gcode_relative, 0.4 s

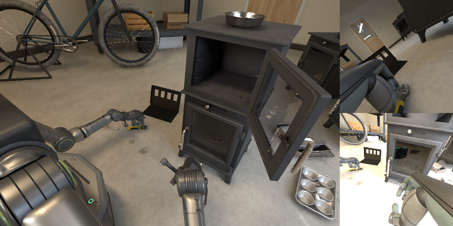R 459 -351 264, 0 43 -90, 100 0 0, 11, tips 21 35 128, 21 76 130, 8 52 89, -12 48 78, -26 46 71. L 800 183 39, 36 -9 -93, -89 24 -37, 0, tips 25 -52 95, 21 -57 148, 7 -52 89, -12 -48 78, -27 -46 71. Camera 55 -580 921, 66 46 -59, 59 -81 3

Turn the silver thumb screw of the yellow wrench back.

T1 G91 G1 X0.0 Y0.0 Z0.0 A0.0 B0.0 C0.0 S11.1
T2 G91 G1 X3.8 Y-4.9 Z-14.5 A-0.3 B0.3 C0.0 S0.0
